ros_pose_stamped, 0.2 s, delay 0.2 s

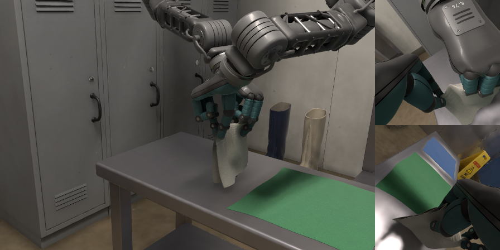R 472 277 571, 19 -1 -98, 3 100 0, 0, tips 15 38 124, 16 55 125, 7 44 70, -10 40 63. L 549 265 586, -8 0 -100, 4 100 0, 0, tips 15 -34 125, 17 -48 125, 6 -45 63, -10 -43 56. Camera 1155 685 831, -74 -60 -30, -64 77 2
right_pose: {position: {x: 0.4716, y: 0.2770, z: 0.5715}, orientation: {x: 0.016, y: 0.995, z: -0.001, w: 0.098}}
right_gripper: {position: 0.0000}
right_thumb: {thumb_x: 0.0149, thumb_y: 0.0375, thumb_z: 0.1238}
right_index: {index_x: 0.0163, index_y: 0.0554, index_z: 0.1250}
right_middle: {middle_x: 0.0065, middle_y: 0.0436, middle_z: 0.0704}
right_ring: {ring_x: -0.0098, ring_y: 0.0404, ring_z: 0.0629}
left_pose: {position: {x: 0.5487, y: 0.2648, z: 0.5855}, orientation: {x: -0.019, y: -0.999, z: 0.000, w: 0.041}}
left_gripper: {position: 0.0000}
left_thumb: {thumb_x: 0.0150, thumb_y: -0.0340, thumb_z: 0.1249}
left_index: {index_x: 0.0171, index_y: -0.0485, index_z: 0.1247}
left_middle: {middle_x: 0.0063, middle_y: -0.0449, middle_z: 0.0627}
left_ring: {ring_x: -0.0100, ring_y: -0.0429, ring_z: 0.0557}

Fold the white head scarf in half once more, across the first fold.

right_pose: {position: {x: 0.4705, y: 0.2769, z: 0.5600}, orientation: {x: 0.016, y: 0.996, z: -0.001, w: 0.088}}
right_thumb: {thumb_x: 0.0155, thumb_y: 0.0374, thumb_z: 0.1238}
right_index: {index_x: 0.0163, index_y: 0.0555, index_z: 0.1250}
right_middle: {middle_x: 0.0066, middle_y: 0.0437, middle_z: 0.0717}
right_ring: {ring_x: -0.0099, ring_y: 0.0403, ring_z: 0.0635}
left_pose: {position: {x: 0.5486, y: 0.2649, z: 0.5726}, orientation: {x: -0.018, y: -0.999, z: 0.000, w: 0.041}}
left_thumb: {thumb_x: 0.0173, thumb_y: -0.0549, thumb_z: 0.1178}
left_index: {index_x: 0.0203, index_y: -0.0311, index_z: 0.1169}
left_middle: {middle_x: 0.0063, middle_y: -0.0444, middle_z: 0.0630}
left_ring: {ring_x: -0.0100, ring_y: -0.0420, ring_z: 0.0564}
